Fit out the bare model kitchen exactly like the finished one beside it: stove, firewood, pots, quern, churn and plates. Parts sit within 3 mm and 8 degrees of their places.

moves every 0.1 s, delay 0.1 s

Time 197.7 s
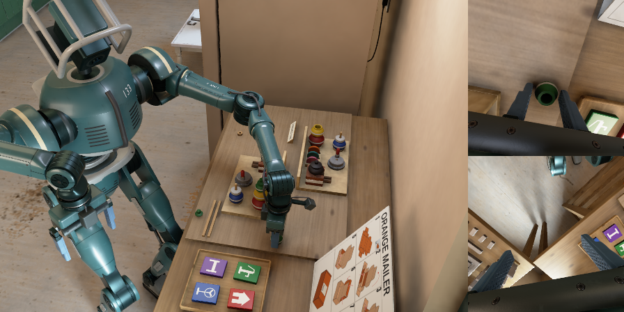C541 R415713424501600500568499573110e343643434 L527770472499600500479499402035e508707544

hold
hold
L501491501500500500495
L502482505
L508477520
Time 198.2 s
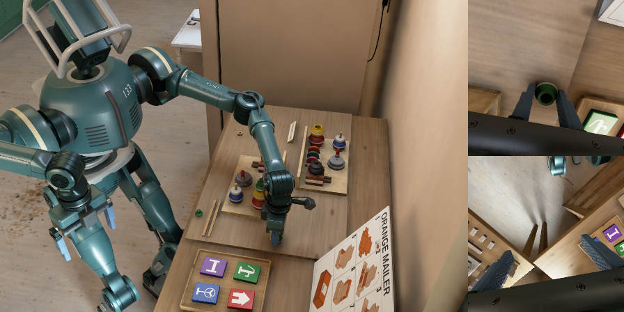C541 R415713424501600500568499573110e343643434 L527767472499600499479499402034e509705545

L514479537
L518481547
L519483552
L519486553
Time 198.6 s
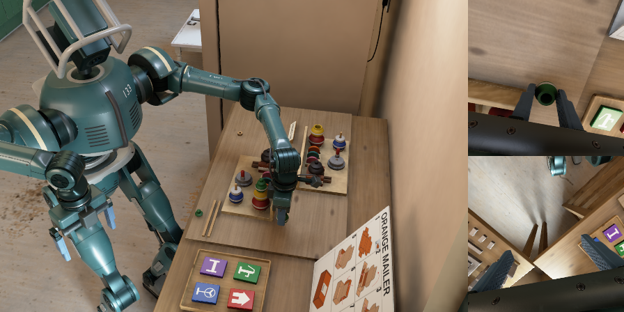C541 R415713424501600500568499573110e343644434 L533759489500600499479499402034e514701564

L519487553
L520488554
L520488553
L520489554
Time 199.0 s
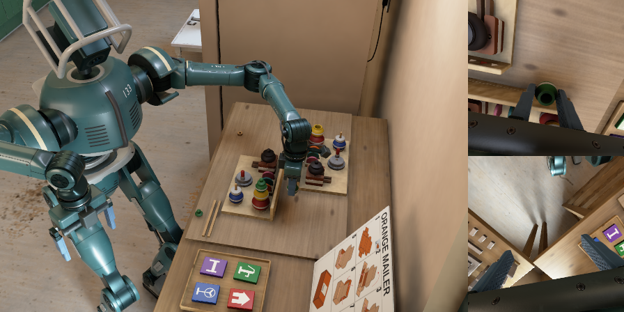C541 R415713424501600500568499573110e343644434 L542753512499600499479499402034e515698584

L520489554
L520490554
L520490554
L520491554
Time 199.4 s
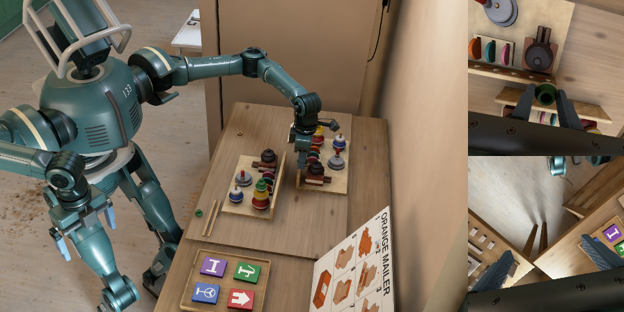C541 R415713424501600500568499573110e343644434 L553748539499600499478499402034e511697601

L520492554
L520492554
L520493553501500499500
L519496551
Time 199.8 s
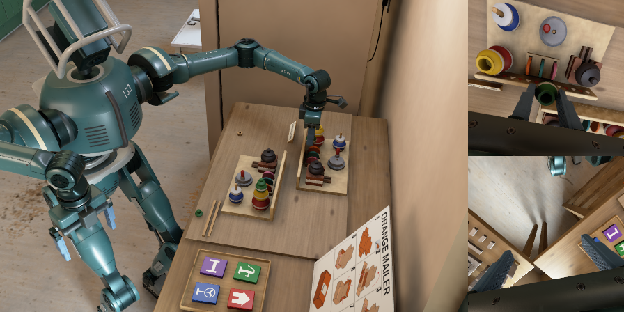C541 R415713424501600500568499573110e343644434 L561745560499600499478499402034e506695612

L517499546
L513504534
L508507520
L503505509
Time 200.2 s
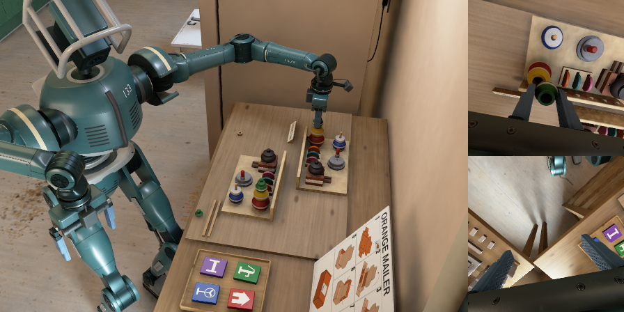C541 R415713424501600500568499573110e343644434 L567745577500600499478499402034e503695616

hold
hold
hold
L500503500500499500500
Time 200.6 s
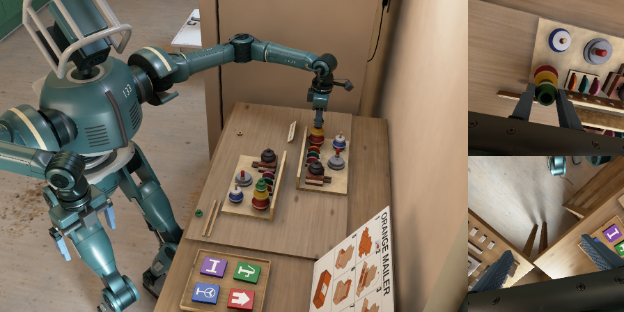C541 R415713424501600500568499573110e343643434 L568746579500600500478500402034e503696617

L500507500
L499508500500499501500
L500506499
L500503499
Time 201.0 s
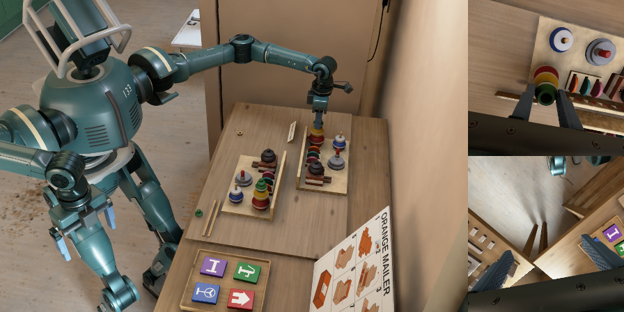C541 R415713424501600500568499573110e343643434 L568749579499600500480500402034e503696616

L500501500
hold
hold
L500500500500500500517
hold
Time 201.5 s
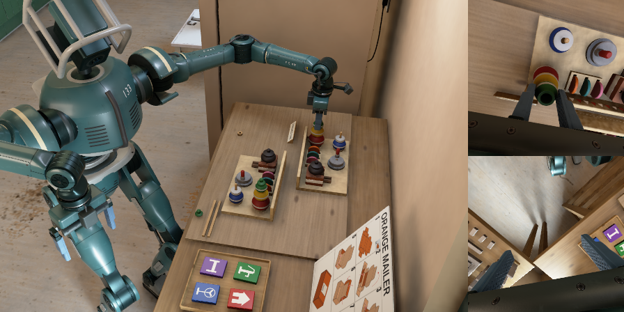C541 R415713424501600500568499573110e343643434 L568749579499600500480500402037e503696616

hold
hold
hold
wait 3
L500491500
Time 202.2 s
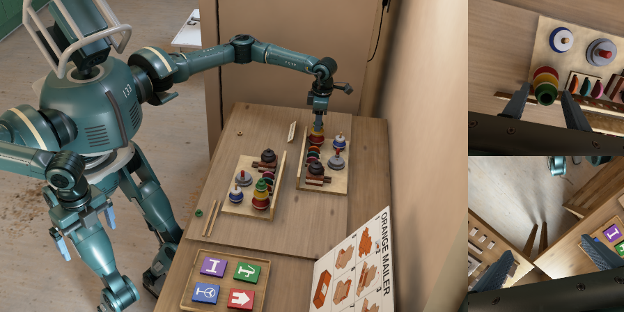C541 R415713424501600500568499573110e343643434 L568749579499600500480500402051e503696616

L499482499
L492479493
L482481485
L469487475
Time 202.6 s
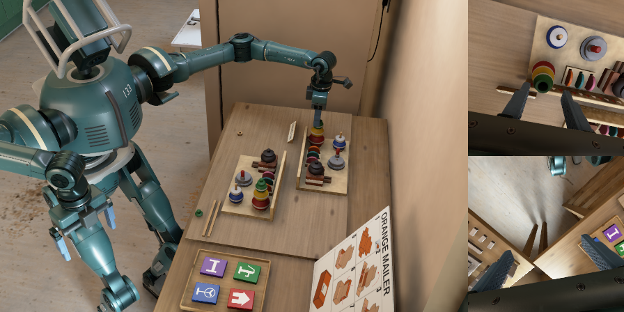C541 R415713424501600500568499573110e343643434 L562740574499600500480500402051e503695617

L458494465
Re501500500 L453500460500500500500e496497505
L451503459e499497501
L451504459
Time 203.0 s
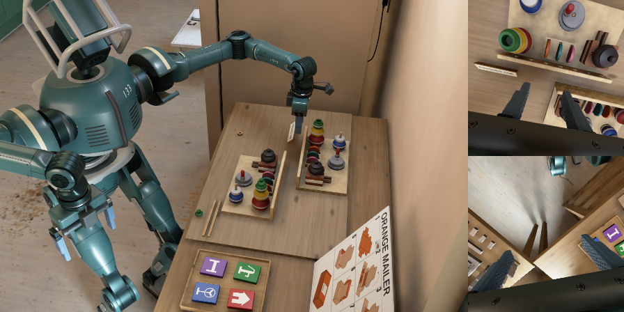C541 R415713424501600500568499573110e343643434 L541740557500600500480500402051e501694620

L451505458
L451506457
L451507458
L450507458
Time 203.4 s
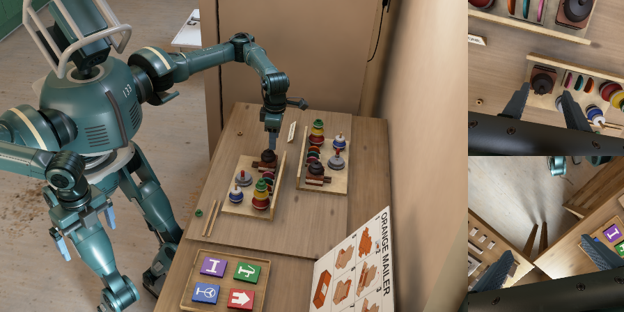C541 R415713424501600500568499573110e343643434 L522742541500600500480500402051e505695614

L451507459e517500469
L452508459e517499463
L452509459
L452510460
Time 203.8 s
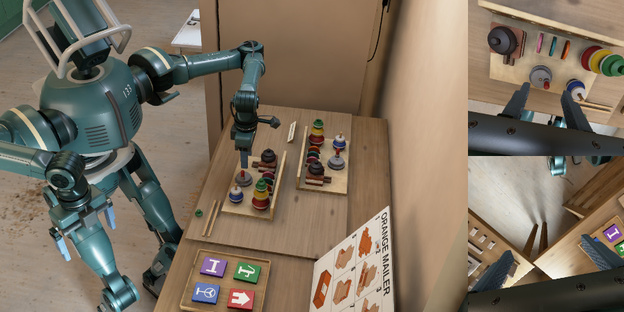C541 R415713424501600500568499573110e343644434 L501746524500600500480500402051e512695597

L451513460500501500500
L453516460
L455519461
L459523465499500501500e498512448
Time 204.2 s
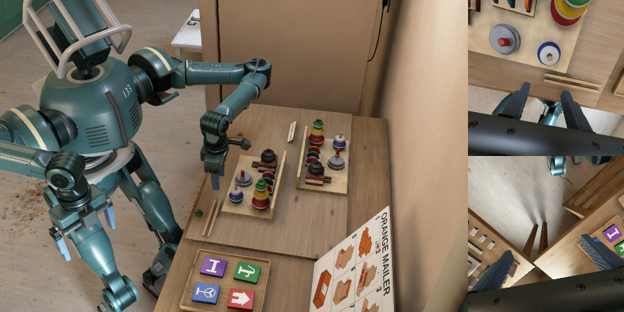C541 R415713424501600500568499573110e343644434 L480753506500600501479501402051e515700572

L466527472e495513458
L480525483
L491520492
L497511497
